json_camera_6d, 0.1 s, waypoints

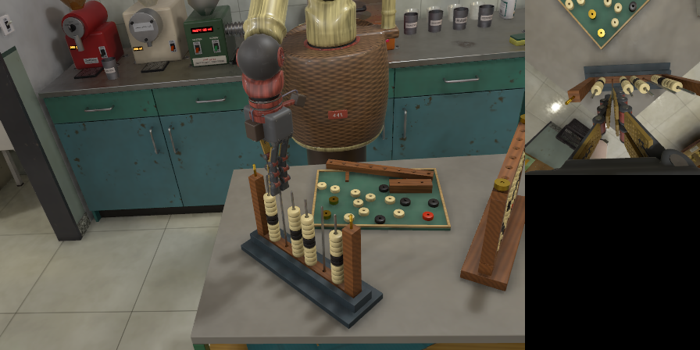R 30 18 986, 12 83 55, 65 35 -68, 4. Base. Camera 781, -12 -83 -54
{"arm": {"position": [0.030, 0.018, 0.986], "rotation": [0.754, -0.435, 0.492, 0.645, 0.351, -0.678], "gripper": 0.004}, "base": [0.000, 0.000, 0.000]}

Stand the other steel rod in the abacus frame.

{"arm": {"position": [0.031, 0.022, 0.989], "rotation": [0.753, -0.444, 0.487, 0.645, 0.346, -0.682], "gripper": 0.000}, "base": [0.000, -0.001, 0.000]}
